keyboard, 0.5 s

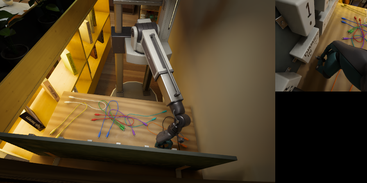R 237 848 193, 24 85 -48, -95 31 7, 0, tips 19 36 104, 19 58 104, 7 32 70, -8 28 64, -17 31 56. Base. Camera 899, 8 81 58, 100 -9 0

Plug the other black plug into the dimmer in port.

> a1 s17 k1
